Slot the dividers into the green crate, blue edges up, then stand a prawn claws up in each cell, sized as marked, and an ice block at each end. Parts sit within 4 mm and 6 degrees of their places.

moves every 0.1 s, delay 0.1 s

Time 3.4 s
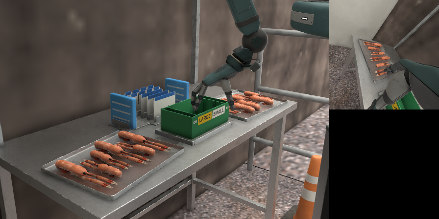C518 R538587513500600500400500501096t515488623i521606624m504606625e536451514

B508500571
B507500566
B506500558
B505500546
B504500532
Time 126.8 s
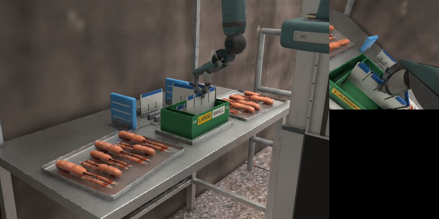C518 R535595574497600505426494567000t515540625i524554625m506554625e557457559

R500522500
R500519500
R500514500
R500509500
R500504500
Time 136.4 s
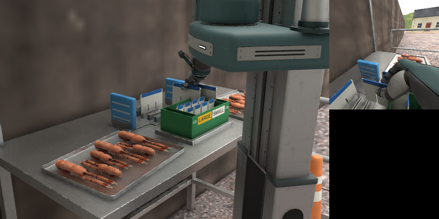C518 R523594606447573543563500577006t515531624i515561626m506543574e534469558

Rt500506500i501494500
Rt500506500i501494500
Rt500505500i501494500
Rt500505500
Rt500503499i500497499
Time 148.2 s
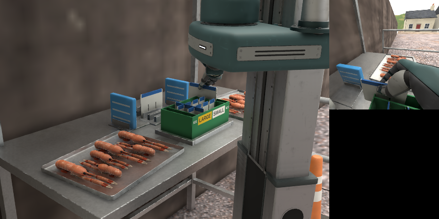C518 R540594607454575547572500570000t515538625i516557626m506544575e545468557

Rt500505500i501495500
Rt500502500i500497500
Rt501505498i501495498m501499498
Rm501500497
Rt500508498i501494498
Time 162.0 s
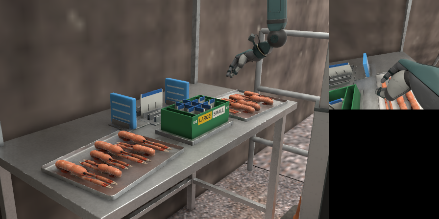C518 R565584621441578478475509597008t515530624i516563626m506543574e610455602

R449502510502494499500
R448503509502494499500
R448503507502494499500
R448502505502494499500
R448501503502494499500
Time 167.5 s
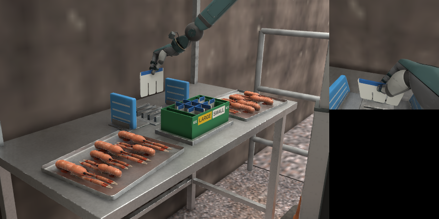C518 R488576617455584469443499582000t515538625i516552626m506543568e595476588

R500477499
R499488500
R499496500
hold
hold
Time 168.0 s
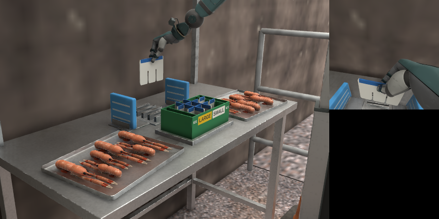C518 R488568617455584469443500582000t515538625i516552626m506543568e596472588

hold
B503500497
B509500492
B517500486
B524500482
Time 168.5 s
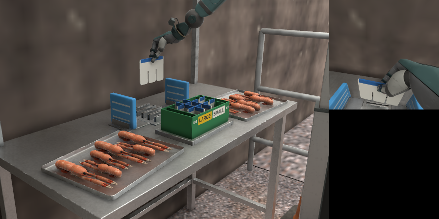C518 R487568618455584470444500583000t515538625i516552626m506543568e595472587

B530499477
R500500500 B536499471
B542499467
R500500500 B548499463
R500500499500500500500 B553498458
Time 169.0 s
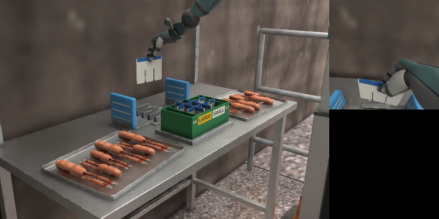C518 R484568622452584475453500588000t515538625i516552626m506543568e587472578

R500500500 B557498453
B561497450
R500500501 B565497447
B568497445
B569496444
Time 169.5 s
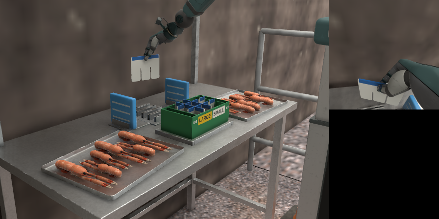C518 R480568629448584484471500596000t515538625i516552626m506543568e572472567

B572496441
B572496442
B573496442
B573496441
B571496443
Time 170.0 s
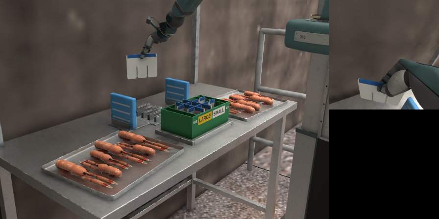C518 R476568639446584496493500600000t515538625i516552626m506543568e552472559

B570496444
B568496446
B565496448
B560497451
B557497456
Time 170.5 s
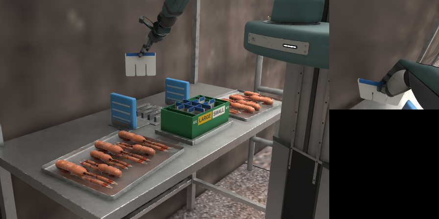C518 R475568649446584508514500599000t515538625i516552626m506543568e533472554

B552497459
B548497462
R500500500 B542498468
B536498474
B529499478
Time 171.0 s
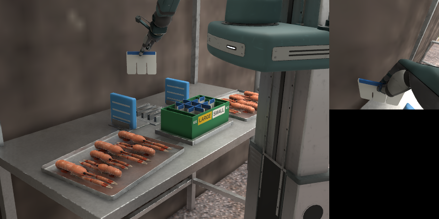C518 R475568656448584516528500596000t515538625i516552626m506543568e519472554

B523499484
R499499499 B517499489
B510499493
R500500500
hold
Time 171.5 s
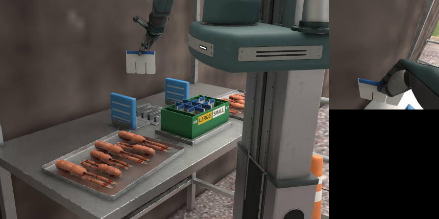C518 R473568658449584518533500594000t515538625i516552626m506543568e514472554

hold
hold
hold
hold
hold
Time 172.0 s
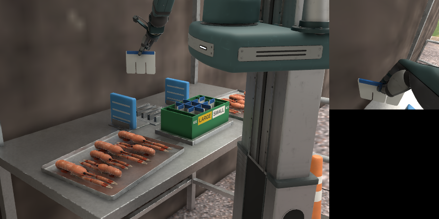C518 R474568659449584518533500594000t515538625i516552626m506543568e515472554

hold
hold
R507493497500501500500 B500500500
R517486493499503500500
R530486486499505501500
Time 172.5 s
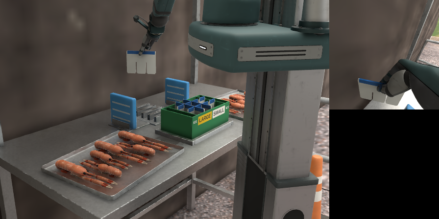C518 R477566658449584519534500594000t515538625i516552626m506543568e516467553

R539492479498506501500
R543497474498507501500
R543500472498508501500
R542502469497508501500
R541502466497507501500
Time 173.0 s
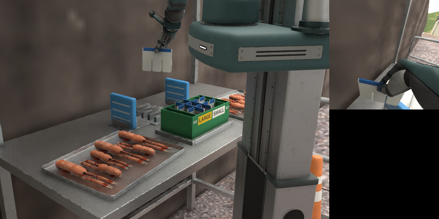C518 R498563646449583523545504589000t515538625i516552626m506543568e525453549

R539502464498507501500
R537501462498507502500
R535500460498507502500
R533500459498507501500
R531500457497507501500
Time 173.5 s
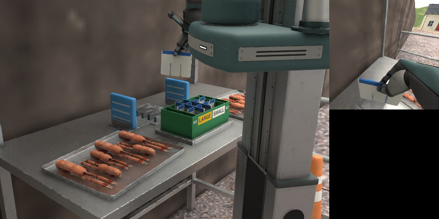C518 R518563625450582527557508582000t515538625i516552626m506543568e534442543

R528499456497507501500
R526499455498507501500
R525500454498507501500
R523502453498507501500
R520505454498507501500
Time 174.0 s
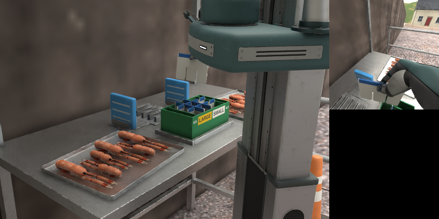C518 R532563601452582530567512573000t515538625i516552626m506543568e540433536

R515515461499505501500
R510524471499504501500
R505526485
R502523496
R500514500
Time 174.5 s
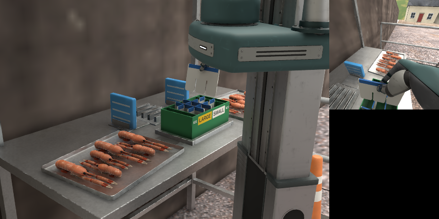C518 R538573585453582532572515568000t515538625i516552626m506543568e544441542

hold
hold
hold
R504503504498501500500
R508507508497501500500
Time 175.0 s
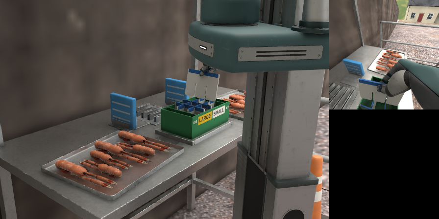C518 R538575586453582532572515568000t515538625i516552626m506543568e544442543

R507508508497501500500
R504509504
R502510501
R501510500
R501511500
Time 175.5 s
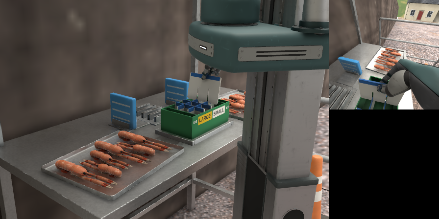C518 R540580588453583530573517566000t515538625i516552626m506543568e545446546

R501513500
R500517500
R500520500
R500518500
R501514500499501500500
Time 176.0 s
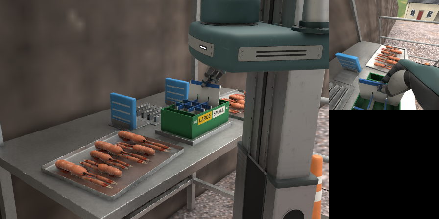C518 R540589588453583530573517566000t515538625i516552626m506543568e546455551

R500511499
R498509498500500500500
R497508497
R498507497
R499504498
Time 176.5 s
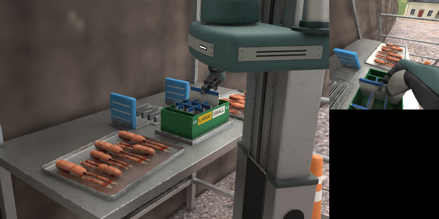C518 R540594588453583529573518566000t515538625i516552626m506543568e546460553

R499501499
hold
hold
hold
R500500500500500500500
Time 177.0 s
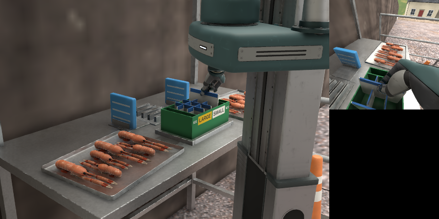C518 R540595587453583529573518566000t515538625i516552626m506543568e546460553

R500505500
R500513500
R500518500
R500518500
R500514499
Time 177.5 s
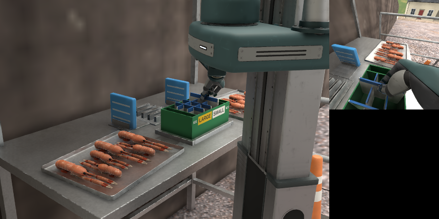C518 R540602587453583529573518566000t515538625i516552626m506543568e546467556

R500510499
R500506500
R500503500
Rt502507498i501495499m500501500
hold
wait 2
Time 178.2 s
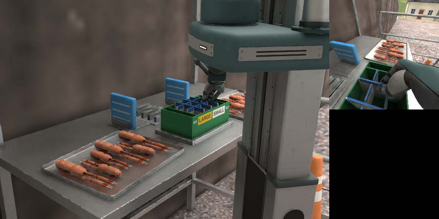C518 R540604587453583530573518566000t516538625i517551626m506544567e546470556

R500500500
hold
hold
hold
R500500500
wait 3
Rt500505498i500497499
Rt500501500i500499500
Rt500499500i500501500
Rt501497500i500504501
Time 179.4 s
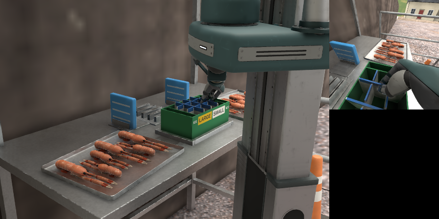C518 R540604587453583530573518566000t516536625i517552626m506544567e546469556

Rt500495500i499506501
Rt500492499i499511499m500499503
Rt499497499i499508499m500499505
Rt499500499i499505499m500500505
R500498500t499502500i499501500m500500502
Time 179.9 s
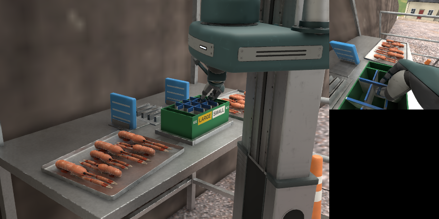C518 R540604587453583529573518566007t516530624i516561625m506543571e546469556

R500493500m500500502
R500486500
R499480499
R499477500
R500479500
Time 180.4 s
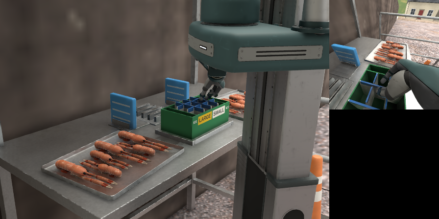C518 R540598587453583529573518566006t515532624i515562625m506543574e546461554

R500485500
R499493500
R499498500
hold
hold
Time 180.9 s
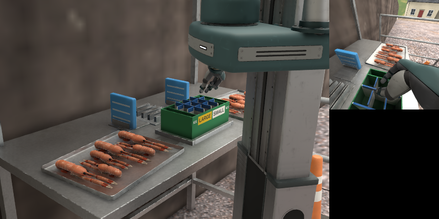C518 R539592587453583529573518566006t515532624i515562625m506543574e545457552

B498500498
B489500489
B475501474
R503500501 B460502458
R505500501 B452502450
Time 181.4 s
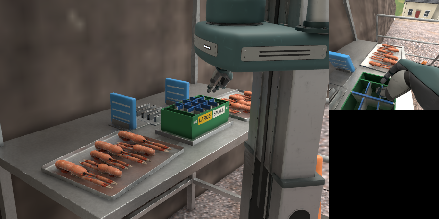C518 R556592589455583533577518561006t515532624i515562625m506543574e560457554

B451502451
B459502458
B472501471
hold
R497500500
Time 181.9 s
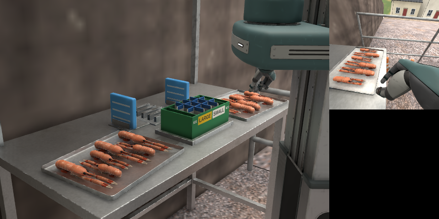C518 R590592590459583538584518550006t515532624i515562625m506543574e588457554

hold
hold
hold
hold
hold
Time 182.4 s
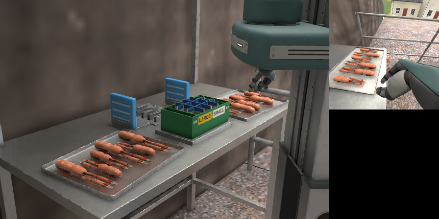C518 R589592590459583538584518551006t515532624i515562625m506543574e587457554

hold
hold
R501500502t500498500i500502500
R499503510501499500500t500487500i500513500
R497507521502498500500
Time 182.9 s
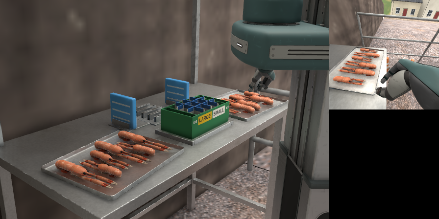C518 R588593592459583538584518551011t515529624i515565625m506543574e587458555

R496511532504498500500
R495513540505497500500
R493513544505497499500
R490513545506497500500
R488513545506497500500
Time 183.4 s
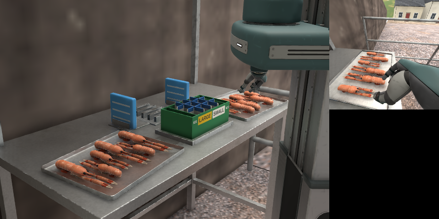C518 R585600613457580543581513557025t515519624i515575625m506543574e583469560

R487512546506496500500
R485511545506496500500
R483511544507496500500
R481510543507496500500
R478508542507496500500
